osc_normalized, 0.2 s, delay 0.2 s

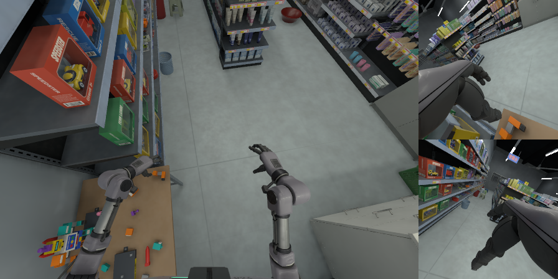R 404 -213 330, 31 29 -91, 94 8 35, 96, tips 15 -12 123, 26 105 124, 5 106 125, -16 106 122, -40 102 103. L 388 296 221, 7 -15 -99, -82 55 -14, 71, tips 15 -4 124, 24 -90 125, 5 -90 125, -11 -40 67, -27 -37 60. Base. Head 0 66. Camera 219 0 980, 41 0 -91, 0 -100 0

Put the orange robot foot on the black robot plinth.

[0.000, 0.000, 0.000, 0.000, 0.000, 0.000, -1.00, 0.000, 0.000, 0.000, 0.000, 0.000, 0.000, 0.000, 0.000, 0.000, 0.000, 0.000, 0.000, 0.000, 0.000, 0.000, 0.000, 0.000, 0.000, 0.000, 0.000, 0.000, -0.49, 0.000, 0.000, 0.000, 0.000, 0.000, 0.000, 0.000, 0.000, 0.000, 0.000, 0.000, 0.000, 0.000, 0.000, 0.000, 0.002, 0.009, 0.051, 0.000, 0.000]
